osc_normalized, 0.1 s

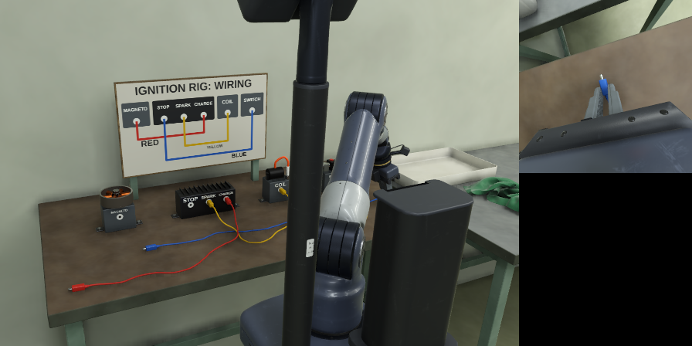R 484 -505 36, 1 -34 -94, -100 0 -1, 12. Base. Camera -664 527 688, 84 -41 -37, -43 -90 2

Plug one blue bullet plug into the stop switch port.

[0.005, 0.011, 0.048, -0.001, -0.007, 0.106, 1.00, 0.000, 0.000, 0.000]
